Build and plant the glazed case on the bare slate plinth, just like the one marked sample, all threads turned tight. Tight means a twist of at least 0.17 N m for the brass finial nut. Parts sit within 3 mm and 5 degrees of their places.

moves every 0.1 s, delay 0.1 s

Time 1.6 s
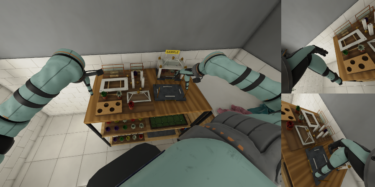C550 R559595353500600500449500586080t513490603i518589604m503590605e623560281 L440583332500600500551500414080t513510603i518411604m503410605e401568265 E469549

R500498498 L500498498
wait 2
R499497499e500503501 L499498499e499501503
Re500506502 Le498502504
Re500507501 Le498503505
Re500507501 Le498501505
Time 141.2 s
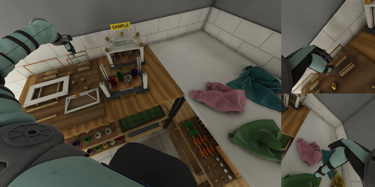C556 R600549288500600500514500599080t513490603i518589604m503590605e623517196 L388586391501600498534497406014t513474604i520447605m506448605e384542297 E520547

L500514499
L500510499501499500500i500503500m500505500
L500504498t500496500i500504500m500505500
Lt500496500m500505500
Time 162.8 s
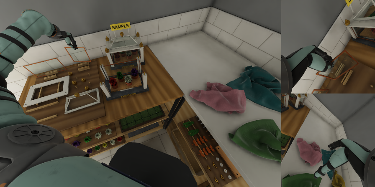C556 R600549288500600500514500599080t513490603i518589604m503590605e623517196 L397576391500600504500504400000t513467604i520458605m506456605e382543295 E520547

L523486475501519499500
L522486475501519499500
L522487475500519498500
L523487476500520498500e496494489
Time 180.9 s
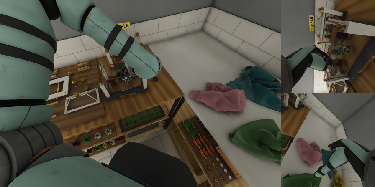C556 R600549287500600500514500599080t513490603i518589604m503590605e623516195 L474587335441581494525511404000t512466604i520458606m505456605e447506319 E520547

L498511499t500501500i500499500m501500500
L498505499t500501500m501499500
Lt500501499i500498500m500498499
Lt500501499i500498500m500497499
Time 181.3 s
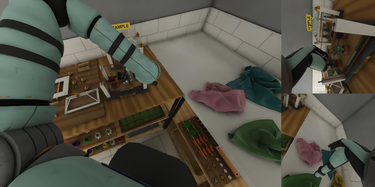C556 R600550288500600500514500599080t513490603i518589604m503590605e623516196 L474592335441581494525511404001t512469605i520456606m505454605e449511322 E520547

Lt501505500i499493500m500494500
Lt501508500i500489500m500493500
Lt501505501i499493500m500495501
Lt500502500
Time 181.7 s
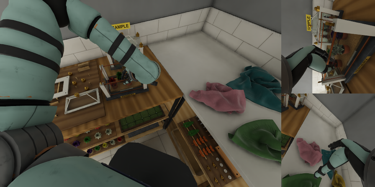C556 R600550288500600500514500599080t513490603i518589604m503590605e623516196 L474592335441581494525511404013t512474604i520448606m505448605e448511322 E520547

L499492499t500499500
L498482499t500499500
L491473501501500499500t500505500i501495500m500495500
L480466502501500497500t500511500i501489500m500489500e466483489
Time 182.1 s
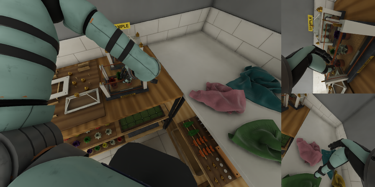C556 R600550288500600500514500599080t513490603i518589604m503590605e623516195 L473587335442581494525511404015t512474604i519447606m505447606e447508320 E520547

L466472504501500496500t500516500i500484500m500484500e449491489
L453487507502499495500e437504489
L446497509502499494500
L445501508502499493500
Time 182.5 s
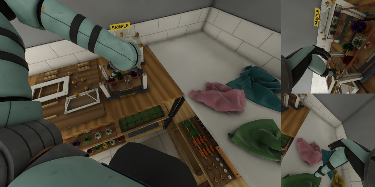C556 R600549288500600500514500599080t513490603i518589604m503590605e623516196 L457578338448585496526512404044t512489605i520432606m505432606e425504315 E520547

L446502507502499493500
L447502507502499494500
L447502508502500494500
L446504508502500493500
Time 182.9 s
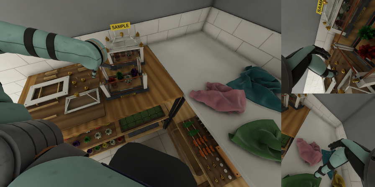C556 R600549288500600500514500599080t513490603i518589604m503590605e623516195 L434580342458591498529511405048t512491604i520430606m505430606e395514301 E520547

L447505507502499493500
L447505507502499494500
L447506508502500494500
L448508508501500493500e485514461
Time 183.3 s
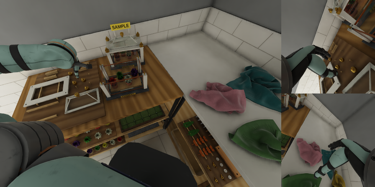C556 R600549288500600500514500599080t513490603i518589604m503590605e623516196 L411583346468595499531510405048t512491604i520430606m505430606e378523279 E520547

L448509508501500493500e490513468
L448509508501500493500e493510473
L449510507501499493500e496506481
L449512507501499493500e498505489
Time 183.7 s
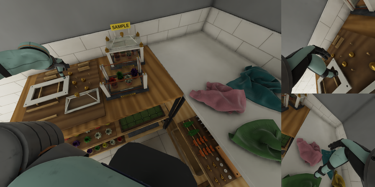C556 R600549288500600500514500599080t513490603i518589604m503590605e623516196 L387588350478598500532507405048t512491604i520430606m505430606e373528264 E520547

L449512508501500493500e499504495
L450513508501500493500e500502502
L450513508500499493500e502495511
L450513508500499493500e504490521
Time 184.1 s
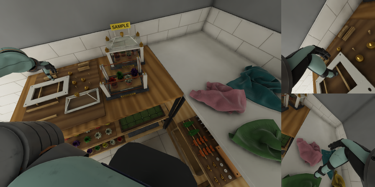C556 R600549288500600500514500599080t513490603i518589604m503590605e623516196 L365594354489599500533503406048t512491604i520430606m505430606e372530260 E520547

L453513508501499493500e507488528
L456512508501499494500e509492533
L466512507501500496500e509498533
L481512505501500498500e508500527
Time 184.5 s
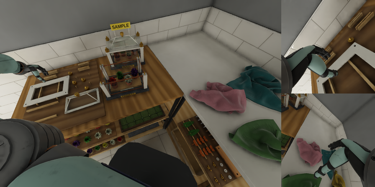C556 R600549288500600500514500599080t513490603i518589604m503590605e623516196 L345601357499600499534500406048t512491604i520430606m505430606e375526271 E520547

L492510503e506501519
L498504501
hold
hold
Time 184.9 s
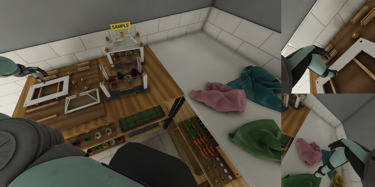C556 R600549288500600500514500599080t513490603i518589604m503590605e623516196 L341605358500600500534500406048t512491604i520430606m505430606e377526278 E520547

hold
hold
hold
L503498499
hold
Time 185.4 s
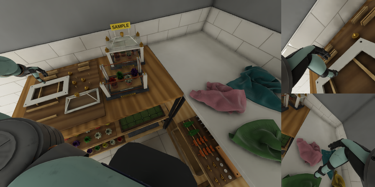C556 R600549288500600500514500599080t513490603i518589604m503590605e623516196 L341605358500600500534500406048t512491604i520430606m505430606e377526279 E520547

hold
hold
L501504499
L501510499
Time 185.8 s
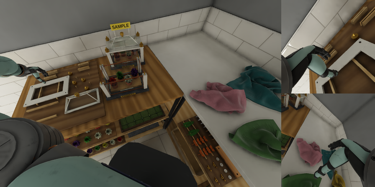C556 R600549288500600500514500599080t513490603i518589604m503590605e623516196 L342605358500600500534500406048t512491604i520430606m505430606e377526278 E520547

L500512499501499500500
L500512499t500496500i500502500m500503500
L501510498500500500500t500491500i500507500m500509500
L501508499t500487500i500511500m500512500
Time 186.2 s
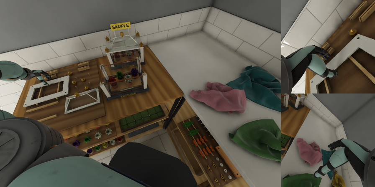C556 R600549288500600500514500599080t513490603i518589604m503590605e623516196 L342611358500600500534500406045t512489604i520431606m505431606e378526282 E520547

L500504499i500512500m500511500
Lt501493499i500504499m500504499
Lt502484496i499506498m500507497
Lt503473490i499511496m500512494
Lt503471489i499513496m500514494
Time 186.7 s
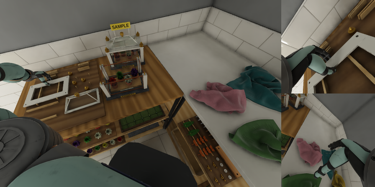C556 R600549288500600500514500599080t513490603i518589604m503590605e623516196 L342613358500600500534500406027t513480604i519440605m505440605e379527284 E520547

Lt503470488i499516496m499516494
L501496499
L502488499
L505478499i498516495
L516469499500500499500t503472489i498515496m500515495e494491477
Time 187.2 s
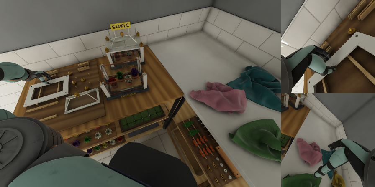C556 R600549288500600500514500599080t513490603i518589604m503590605e623516196 L342612358500600500534500406026t513479604i520441605m505441605e379527283 E520547

L529464500499501499500t502474490i498513496m500514495e494488476
L540466501t502475491m500513496e497488480
L548471503499501500500t502476491i499512497m500512496
L550473504t502476492i499511497
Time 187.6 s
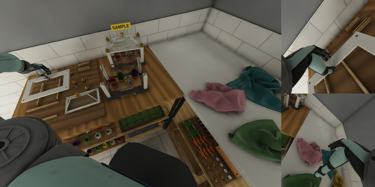C556 R601549288500600500514500599080t513490603i518589604m503590605e624516196 L354599359500600500533500406026t513480604i519441605m505441605e376522273 E520547

L550474504499502499500m500511496
L551475503t502477492i499510497
L551476502i499510498
L552477502499502499500m499510497
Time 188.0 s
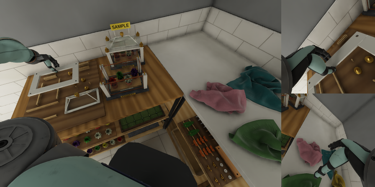C556 R600549288500600500514500599080t513490603i518589604m503590605e623516196 L375587361500600499532499405026t513480604i520441605m505441605e376519269 E520547

L553479503t502476492m499511497
L553482504498502499500i499511497m500511496
L554485504
L554487503499502499500
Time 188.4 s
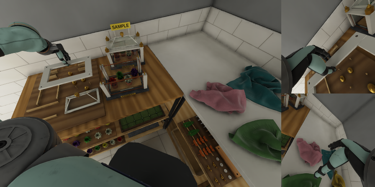C556 R600549288500600500514500599080t513490603i518589604m503590605e623516196 L398579363500600499530499405026t513480604i520441605m505441605e377519273 E520547

L554489503
L554491503499501499500
L555493503498502499500
L555495504e521504538
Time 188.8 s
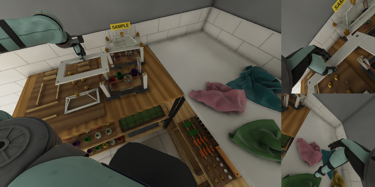C556 R600549288500600500514500599080t513490603i518589604m503590605e623516196 L422574364501600498528498404026t513480604i520441605m506441605e381521285 E520547

L554497504499502500500e524502537
L554497503e527502536
L554498503499501499500e530503535
L551500503499502499500e533503533
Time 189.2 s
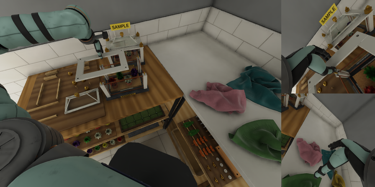C556 R600549288500600500514500599080t513490603i518589604m503590605e623516196 L446574366501600496526496403026t513480604i520441605m506441605e391523301 E520547

L545504503
L527510501
L510515499
L501510498
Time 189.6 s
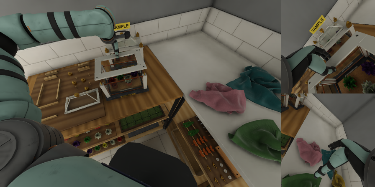C556 R600550288500600500514500599080t513490603i518589604m503590605e623516195 L465577368501600495524495403026t513480604i520441605m506441605e403525312 E520547

hold
L499498499
hold
hold
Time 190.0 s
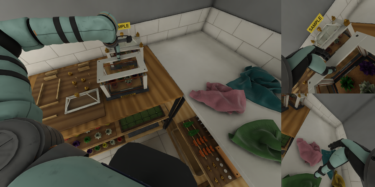C556 R600549288500600500514500599080t513490603i518589604m503590605e623516195 L466580368501600495524495403026t513480604i520441605m506441605e404526313 E520547

hold
hold
L498498498
hold
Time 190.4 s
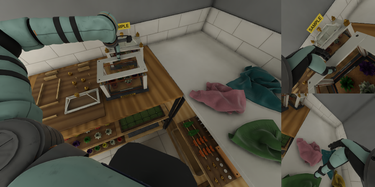C556 R600550288500600500514500599080t513490603i518589604m503590605e623516195 L466580368501600495524495403026t513480604i520441605m506441605e404526313 E520547

hold
hold
L499502499499500501500
L499504499
L500502499500500501500
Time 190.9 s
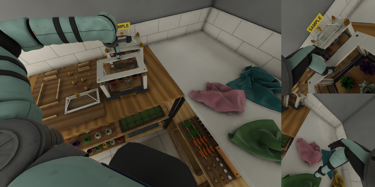C556 R600549288500600500514500599080t513490603i518589604m503590605e623516195 L465581368501600495524495403026t513480604i520441605m506441605e404526313 E520547

hold
hold
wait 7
L499499499
L499501499
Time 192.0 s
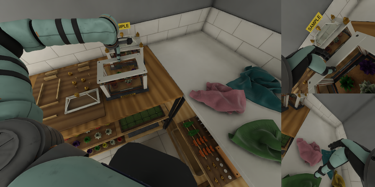C556 R600549288500600500514500599080t513490603i518589604m503590605e623516195 L465581368500600495524495403026t513480604i520441605m506441605e404527313 E520547

L500503499
L500503499
L500502499
hold
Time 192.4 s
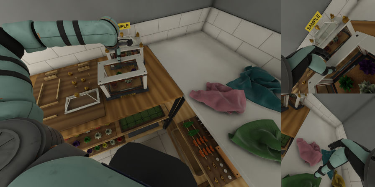C556 R600549288500600500514500599080t513490603i518589604m503590605e623516195 L465583368500600495524495403026t513480604i520441605m506441605e404527314 E520547

L499499499
hold
Li499510498m499511497
hold
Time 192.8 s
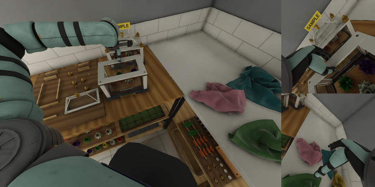C556 R600549288500600500514500599080t513490603i518589604m503590605e623516195 L465584368500600495524495403026t513480604i520441605m506441605e404527314 E520547

L500501499
L500504499t501481494i499508498m499509497
L499505499t500494499i500503499m500503499
L499504498t500501500i500499500m500499500
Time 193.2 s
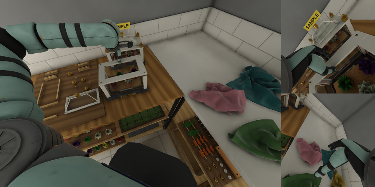C556 R600549288500600500514500599080t513490603i518589604m503590605e623516195 L465585368500600495524495403027t513480604i520441605m506441605e404528314 E520547

Lt500501500
Lt500501500i500498500m500498500
Lt500502500i500498500m500498500
Lt500507500i500494500m500494500
Lt500508500i500492500m500492500
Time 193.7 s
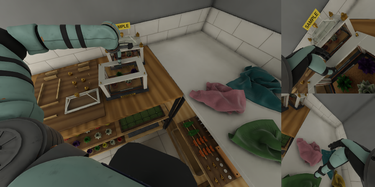C556 R600550288500600500514500599080t513490603i518589604m503590605e623516196 L465586368500600495524495403032t513483605i520438605m506438605e404529314 E520547

Lt500506500i500495500m500495500
Lt500502500
hold
L499492500
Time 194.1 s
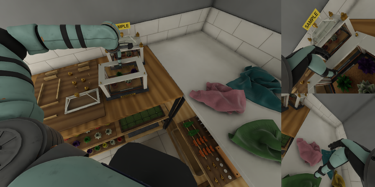C556 R600549288500600500514500599080t513490603i518589604m503590605e623516196 L465587368500600495524495403045t513489605i520432605m506432606e404529314 E520547

L497483500t500498500i500501500m500502500
L484482500t500496500i500502500
L467486501501501500500t500499500i500501500m500501500
L455490503t500496500i500502500m500502500
